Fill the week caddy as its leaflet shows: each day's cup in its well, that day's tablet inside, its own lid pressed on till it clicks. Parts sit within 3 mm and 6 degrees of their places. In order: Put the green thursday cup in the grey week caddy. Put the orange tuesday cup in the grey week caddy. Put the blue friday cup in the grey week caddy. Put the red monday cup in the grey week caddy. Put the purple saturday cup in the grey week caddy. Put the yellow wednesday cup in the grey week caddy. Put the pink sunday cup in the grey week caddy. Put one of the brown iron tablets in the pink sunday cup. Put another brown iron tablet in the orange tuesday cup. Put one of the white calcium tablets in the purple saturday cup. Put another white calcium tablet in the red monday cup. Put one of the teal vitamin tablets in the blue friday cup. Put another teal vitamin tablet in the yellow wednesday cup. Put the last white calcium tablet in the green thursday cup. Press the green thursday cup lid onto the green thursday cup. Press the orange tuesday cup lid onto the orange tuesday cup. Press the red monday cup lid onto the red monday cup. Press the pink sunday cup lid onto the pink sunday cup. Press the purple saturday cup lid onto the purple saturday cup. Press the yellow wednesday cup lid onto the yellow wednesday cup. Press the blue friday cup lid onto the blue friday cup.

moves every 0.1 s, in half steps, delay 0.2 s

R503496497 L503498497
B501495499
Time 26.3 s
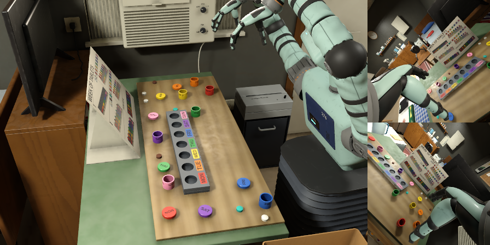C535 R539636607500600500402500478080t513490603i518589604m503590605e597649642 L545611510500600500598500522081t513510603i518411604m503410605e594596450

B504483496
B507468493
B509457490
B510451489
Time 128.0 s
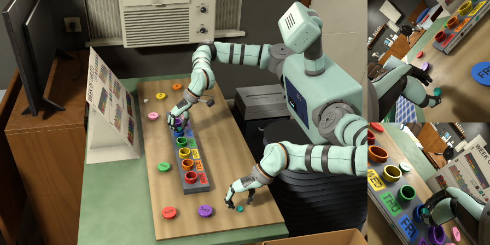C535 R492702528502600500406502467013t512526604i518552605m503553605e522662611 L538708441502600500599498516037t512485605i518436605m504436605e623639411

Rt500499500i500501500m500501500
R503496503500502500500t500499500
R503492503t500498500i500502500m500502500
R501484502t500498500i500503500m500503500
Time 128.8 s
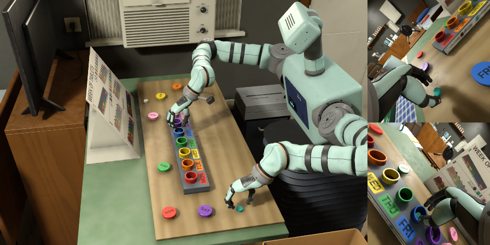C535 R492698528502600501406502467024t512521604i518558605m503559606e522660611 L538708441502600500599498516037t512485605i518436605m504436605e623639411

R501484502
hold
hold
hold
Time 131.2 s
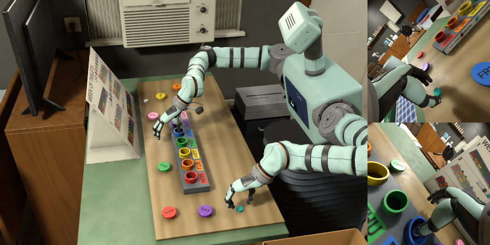C535 R482707525500600500406500467070t512498604i518580605m503581605e521667606 L538708441501600500599498516037t512485605i518436605m504436605e623639411

R501492502
R501480502
R501466502
R503456503
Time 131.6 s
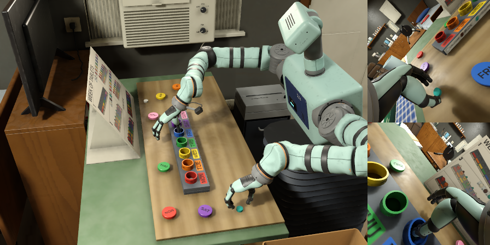C535 R482707525500600501406500467070t512497604i518580605m503581605e521666606 L538708441502600500599498516037t512485605i518436605m504436605e623639411

R503454503
R503462503
R501474502
R501486502
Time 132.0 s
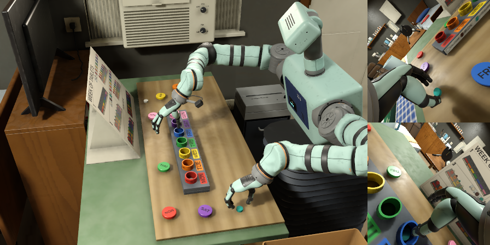C535 R482698525500600500406500467070t512498605i518580605m503581605e521661605 L538708441501600500599498516037t512485605i518436605m504436605e623639411

hold
hold
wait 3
R491498530t500505500i500494500m500494500 L503516503t500494500i500506500m500505500
R480498561500502500500t500511500i500489500m500489500 L503532503t500488500i500511500m500511500
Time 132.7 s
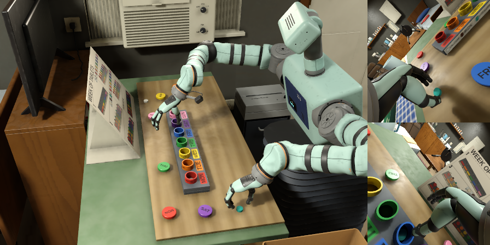C535 R482695525500600500406500467070t512498605i518580605m503581605e521660605 L538708441502600500599498516037t512485605i518436605m504436605e623639411

R471498581t500512500i500488500m500488500 L501524502t500488500i500512500m500512500
R469498594499502498500t500511500i500489500m500489500 L501510502t500498500i500502500m500501500
R467498598499504498500t500504500i500495500m500495500 L504506502t501494498i500505498m500502499
R464498597t500503500i500497500m500496500 Lt501490497i500507498m500502499
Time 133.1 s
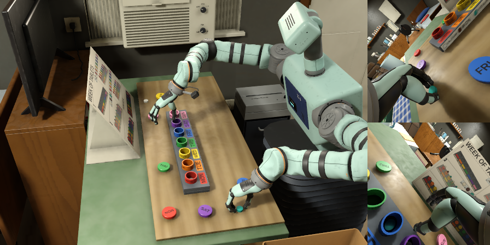C535 R477696536500600500405500467051t513507605i518570605m504571605e523661614 L538712441501600501599499516019t512476605i518445606m504445605e622641410

R464500597502504499500t500503500 Li500509498m500504499
R464500597t500502500i500497500 Lm500504499
R464498597500504500500t500501500i500499500 Li500506499
R465496599t500502500i500498500m500499500
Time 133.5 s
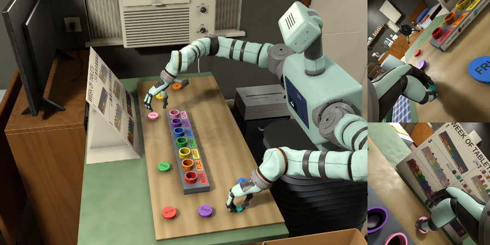C535 R468696560501600500405501470039t513513605i518565605m504565605e529663632 L538713441501600500599499516014t513473604i518447605m503446605e622642410

R465498596503504500500t500501500i500501500
R466502593 L504498502
R468518589500502500500 L503474503
R473534580500504500500m500501500 L498444507500502500500
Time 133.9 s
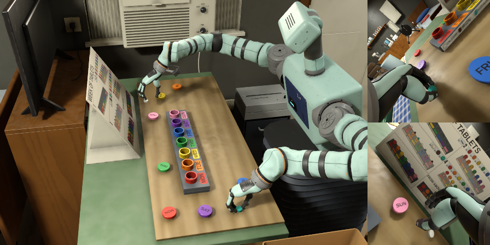C535 R460696581501600501404501473037t513514605i518563605m504564605e534663641 L538713441501600500599499517014t513473604i518448605m503446605e622641410

R484544552 L486426524500506500500t500494499i499503499m500502500
R495546525e503516503 L472426544500506500500
R499530508500502500500 L456450563500506500500t500493498i499504499
L446478576500506500500t501492498m500503499e379600483
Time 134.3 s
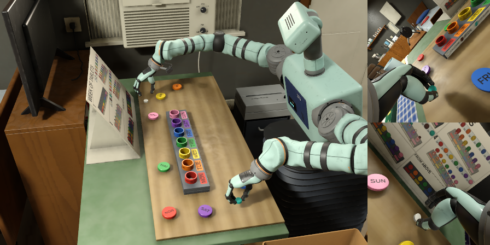C535 R455703595502600500403502474037t513514605i518564605m504564605e537666644 L537703444501600500599499515014t513473604i518448605m503446605e622640411

L441492583500506500500t501491497i500506498
L441496585500508500500t501493498i500505499
L442498587498508501500
L444496586498506501500t501492497i500506498
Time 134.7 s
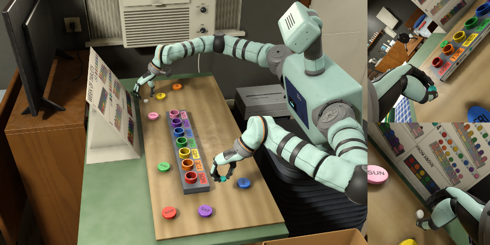C535 R454708596502600500403502475037t513514605i518564605m504565605e537667645 L525696460502600501599498510014t513473604i517447605m503446605e600658408

L442496584501506502500t501492498
L442498584501506502500
L442500584500506503500
L446502579500506503500
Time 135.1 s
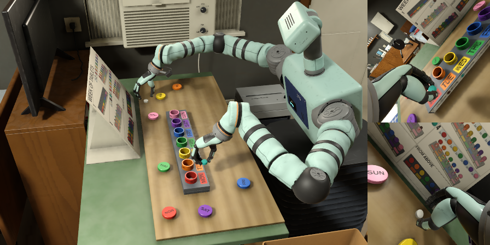C535 R454708596502600500403502475037t513514605i518564605m504565605e537667645 L511696479502600500600498505013t513473604i518448605m503446605e575666418

L456506563501504502500
L469510544501504502500
R503496497 L485512520
L497510503
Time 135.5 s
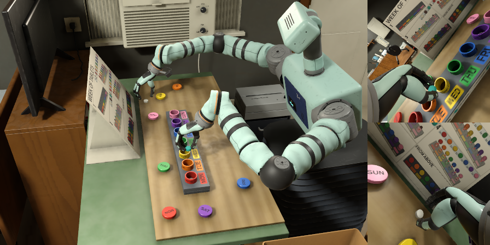C535 R454708596502600500403502475037t513514605i518564605m504565605e537667645 L499697496503600499600497500013t513473604i518448605m503446605e559668433

L502506496t501493498i499504499
L503504497t501495498i499503499
hold
L502500499
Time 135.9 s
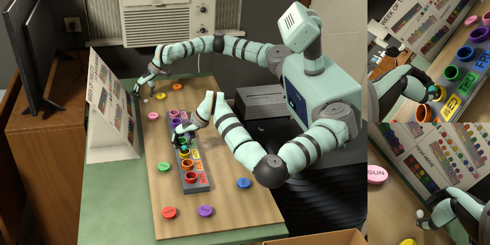C535 R454708596502600500403502475037t513514605i518564605m504565605e537667645 L497700499502600500600498499013t513473604i518448605m503446605e557670435

Lm501502499
hold
hold
hold
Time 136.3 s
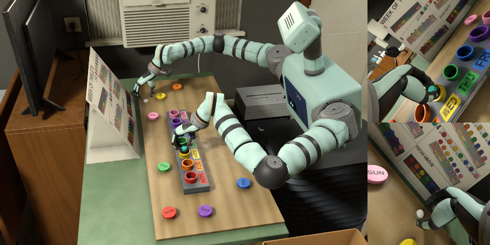C535 R454708596502600500403502475037t513514605i518564605m504565605e537667645 L497700499502600500600498499014t513474604i517448605m503447605e557671435

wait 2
L504498499
R503496497
R503496495 L503498497
hold
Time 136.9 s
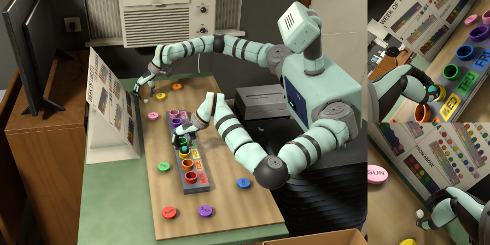C535 R454708596502600500403502475037t513514605i518564605m504565605e537667645 L497700499502600500600498499014t513474604i517448605m504446605e557671435

hold
R503496500
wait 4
L504500499
L504502499
hold
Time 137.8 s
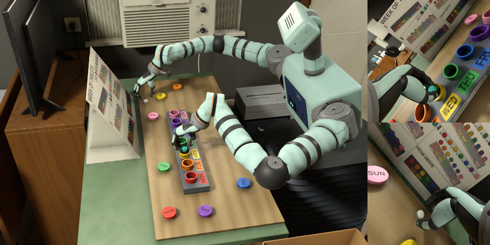C535 R454708596502600500403502475037t513514605i518564605m504565605e537667645 L497700498502600500600498499014t513474604i517448605m504446605e557671435

hold
L504498499
hold
Lt500496499i500502499
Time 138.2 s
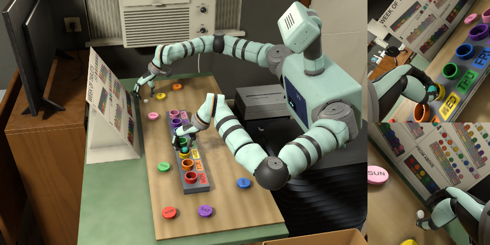C535 R454708596502600500403502475037t513514605i518564605m504565605e537667645 L497701498502600500600498499014t513474604i517448605m504446605e557671434

Lt500499500i500501500m500501500
L502498499500498500500t500501500i500499500m500499500
Lt500501500i500499500m500498500
L502496499500502500500t500502500i500498500m500498500
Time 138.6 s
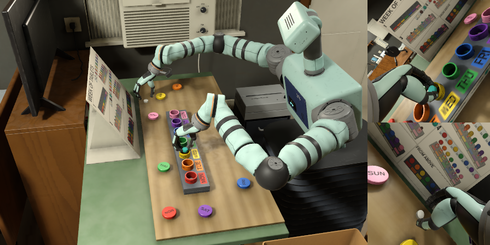C535 R454708596502600500403502475037t513514605i518564605m504565605e537667645 L497701498502600500600498500015t513475604i517447605m504446605e557671434

L503490500t500502500i500497500m500497500
L503484500t500506500i500493500m500494500
L502476499t500511500i500488500m500489500
L502468499m500491500
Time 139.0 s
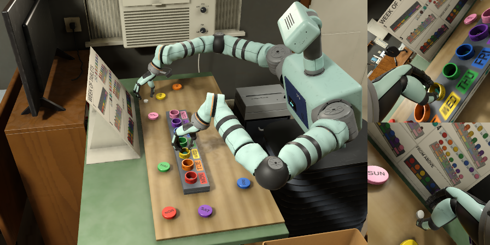C535 R454708596502600500403502475037t513514605i518564605m504565605e537667645 L497700498502600500600498499020t513477604i517445605m504443605e557671434

L504468499t500507500
L504474499
L502484499
hold
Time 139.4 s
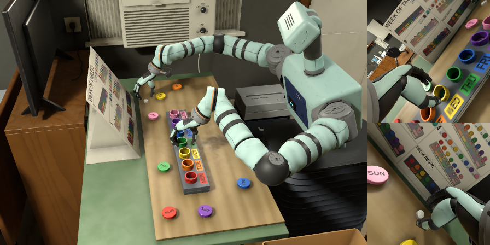C535 R454708596502600500403502475037t513514605i518564605m504565605e537667645 L497695498502600500600498499041t513487604i518434605m504434605e557667435

hold
hold
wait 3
L489500499501500502500t500506500i500495500m500495500
L472504497t500511500i500489500m500489500
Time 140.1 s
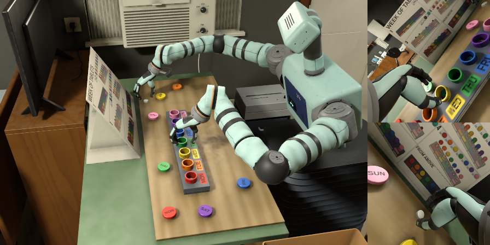C535 R454708596502600500403502475037t513514605i518564605m504565605e537667645 L497694498502600500600498499042t513488604i518433605m504433605e557666435

L463512497500500503500t500513500i500487500m500487500
L462520498t500510500
L470520499
L480516498
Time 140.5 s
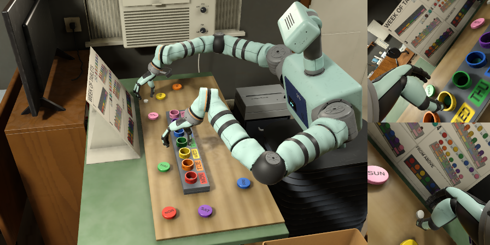C535 R454708596502600500403502475037t513514605i518564605m504565605e537667645 L491696498501600500600499499064t512498604i518422605m504422605e555669437

L492516499500500503500
L500520500
L503524500
L503522497
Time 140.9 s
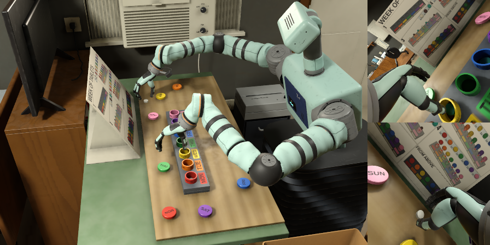C535 R454708596502600500403502475037t513514605i518564605m504565605e537667645 L486702498500600500600500499070t512502604i518420605m504420605e554673439

L503518497
L503514500
L503506500
L506500501
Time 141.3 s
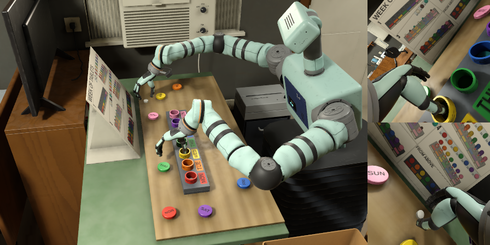C535 R454708596502600500403502475037t513514605i518564605m504565605e537667645 L486706498500600500600500499070t512502604i518420605m504420605e555675439

L507498499
hold
L504496499
L503490500t501499500
